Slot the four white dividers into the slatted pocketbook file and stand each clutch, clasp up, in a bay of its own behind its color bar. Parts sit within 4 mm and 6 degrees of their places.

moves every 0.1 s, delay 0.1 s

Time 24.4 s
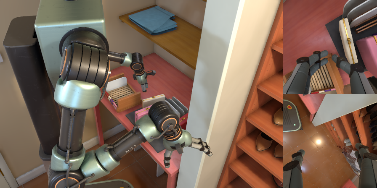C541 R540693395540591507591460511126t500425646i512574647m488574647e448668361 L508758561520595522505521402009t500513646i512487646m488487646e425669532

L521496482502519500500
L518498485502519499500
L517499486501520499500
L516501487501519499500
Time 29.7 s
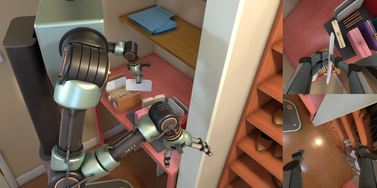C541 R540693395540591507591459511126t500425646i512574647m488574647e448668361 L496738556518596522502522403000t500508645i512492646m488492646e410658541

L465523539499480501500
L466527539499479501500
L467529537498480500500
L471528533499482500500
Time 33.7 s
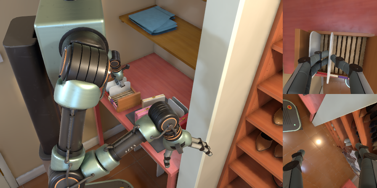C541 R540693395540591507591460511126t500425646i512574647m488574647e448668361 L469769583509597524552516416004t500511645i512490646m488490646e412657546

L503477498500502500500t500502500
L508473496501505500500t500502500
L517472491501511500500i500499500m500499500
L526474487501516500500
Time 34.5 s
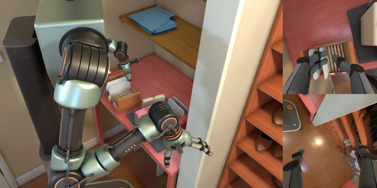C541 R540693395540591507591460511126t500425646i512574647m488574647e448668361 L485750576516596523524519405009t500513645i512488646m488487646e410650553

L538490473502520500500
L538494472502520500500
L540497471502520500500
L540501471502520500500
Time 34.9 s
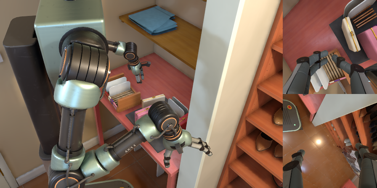C541 R539693395540591507591460511126t500425646i512574647m488574647e448668361 L502747566522595520495522402009t500513645i512488646m488487646e415658546

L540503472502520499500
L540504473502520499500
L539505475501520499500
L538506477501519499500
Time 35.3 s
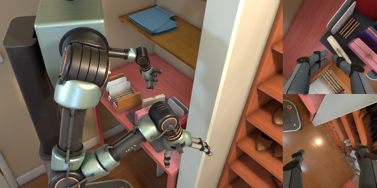C541 R540693395540591507591460511126t500425646i512574647m488574647e448668361 L519748555528595516468524408009t500513645i512488646m488487646e426668534

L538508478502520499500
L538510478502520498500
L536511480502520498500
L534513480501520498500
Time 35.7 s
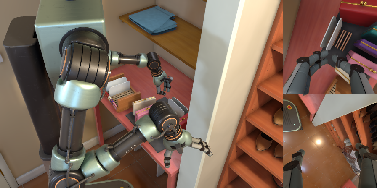C541 R540693395540591507591460511126t500425646i512574647m488574647e448668361 L536752546533594509444527421009t500513645i512488646m488487646e440673525

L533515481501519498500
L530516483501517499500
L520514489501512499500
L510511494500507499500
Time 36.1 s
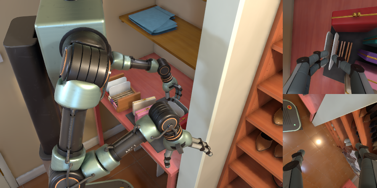C541 R540693395540591507591460511126t500425646i512574647m488574647e448668361 L550759539536593501427529439009t500513645i512488646m488487646e455674521

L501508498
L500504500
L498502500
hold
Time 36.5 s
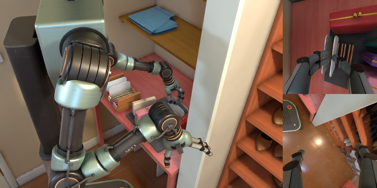C541 R540693395540591507591460511126t500425646i512574647m488574647e448668361 L551762538537593500425530442009t500513645i512488646m488487646e460674520

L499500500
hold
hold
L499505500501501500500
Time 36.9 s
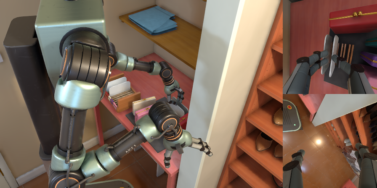C541 R540693395540591507591460511126t500425646i512574647m488574647e448668361 L551762538537593500425530441009t500513645i512488646m488487646e460673520

L498511501
L498514500
L499513500
L499510500
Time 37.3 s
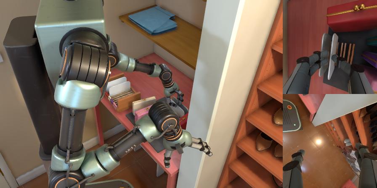C541 R540693395540591507591460511126t500425646i512574647m488574647e448668361 L551767538536593501424530442009t500513645i512488646m488487646e462673520

L499506500t500496500i500503500m500504500
Lt500495500i500504500
L499500499t500495500m500505500
L499500500i500504500m500505500
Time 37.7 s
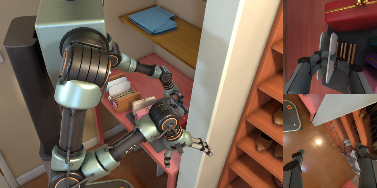C541 R540693395540591507591460511126t500425646i512574647m488574647e448668361 L551770538537593501424530442003t500510646i512490646m488490647e464673520

Lt500497498i500502499m500502499
L499500500t500491495i500507497m500507496
Lt500485492i500511495m500511494
Lt500484492i500512495m500512495
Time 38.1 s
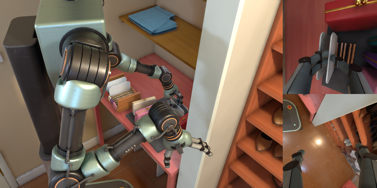C541 R540693395540591507591460511126t500425646i512574647m488574647e448668361 L551770538536593501424530442000t500509645i512491646m488492646e465673520

L499498500m500512495
L499492500
L499483500i500511495
L499473501
L497466502500498500500
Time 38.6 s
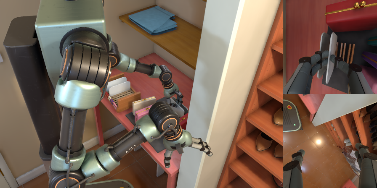C541 R540693395540591507591460511126t500425646i512574647m488574647e448668361 L551767538536593501424530442000t500508645i512492646m488492646e462673520

L489467506500493500500
L480472510500489501500
L473473513500485501500
L471471514499482501500
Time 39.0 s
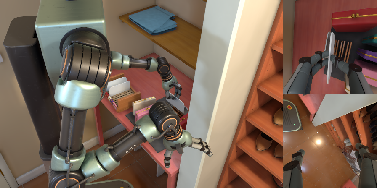C541 R540693395540591507591460511126t500425646i512574647m488574647e448668361 L546754540536593504429530436000t500508645i512492646m488492646e452674521

L469475515499480502500
L468479515499480502500
L466484517499481502500
L464488519500481501500
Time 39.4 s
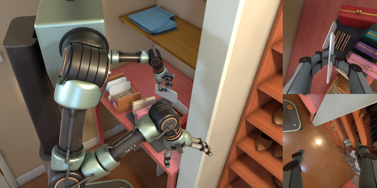C541 R540693395540591507591460511126t500425646i512574647m488574647e448668361 L534744546532594512448527419000t500508645i512492646m488492646e439673525

L463492520499481501500
L463494520499481501500
L461495520499480502500
L461497520499480502500
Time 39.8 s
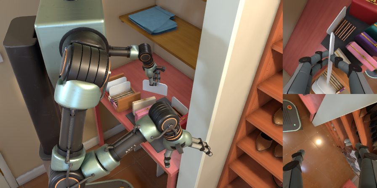C541 R540693395540591507591460511126t500425646i512574647m488574647e448668361 L519740554526595518471526408000t500508645i512492646m488492646e426668533

L461500520499480501500
L461503522498480501500
L461506522498480501500
L462510523499481501500
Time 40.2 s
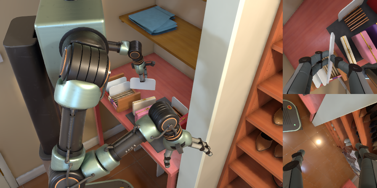C541 R540693395540591507591460511126t500425646i512574647m488574647e448668361 L502741562518596522498523403000t500508645i512492646m488492646e416660543

L464514521499481500500
L467516519498481500500
L469520517498480500500
L470523516499480501500
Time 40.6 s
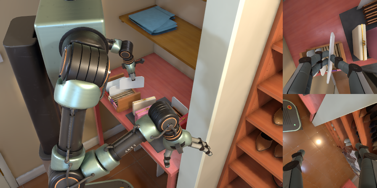C541 R540693395540591507591460511126t500425646i512574647m488574647e448668361 L487746570511596524525521405000t500508645i512492646m488492646e410653550

L473523514499482501500
L477521512499485500500
L485519508499490500500
L494515503
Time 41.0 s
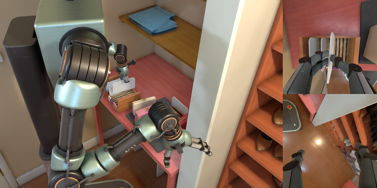C541 R540693395540591507591460511126t500425646i512574647m488574647e448668361 L475756576504597524548519415000t500508645i512492646m488492646e410653549

L499510500
L500505499
hold
hold
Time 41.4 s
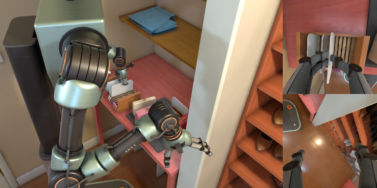C541 R540693395540591507591460511126t500425646i512574647m488574647e448668361 L474761577504597524551519416000t500508645i512492646m488492646e411655547

hold
L499502499500500499500
L499505498
L499507498500500498500
L500506499501501498500
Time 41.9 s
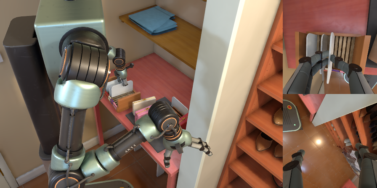C541 R540693395540591507591460511126t500425646i512574647m488574647e448668361 L474762577504597524551518416000t500508645i512492646m488492646e411656546

L498507499502500497500
L498508498502500496500
L497510498
L498510499
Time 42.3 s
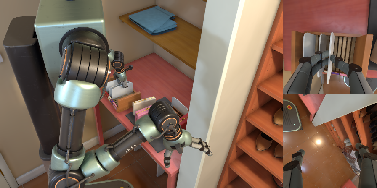C541 R540693395540591507591460511126t500425646i512574647m488574647e448668361 L473766576508596526552518416000t500508645i512492646m488492646e411658543

L500508499
L500505499
L500501500
hold
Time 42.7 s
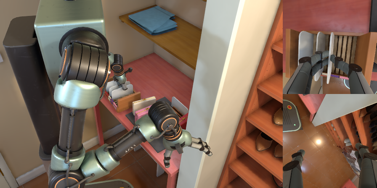C541 R540693395540591507591460511126t500425646i512574647m488574647e448668361 L473769576509596526552518416000t500508645i512492646m488492646e413660541

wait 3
L500500500
hold
hold
L499500500t500489495i500508496m500509496
L499501500t500496499i500503499m500503499
Lt500501500i500499500m500499500
L500499500t500502500i500498500m500498500
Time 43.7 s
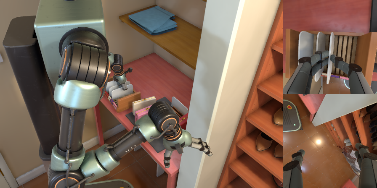C541 R540693395540591507591459511126t500425646i512574647m488574647e448668361 L473770577509596526552518416000t500509645i512491646m488492646e413660541

L500493500t500502500i500498500m500498500
L501486500500501500500
L510480497501505500500i500499500m500499500
L521478494502510500500t500501500m500499500
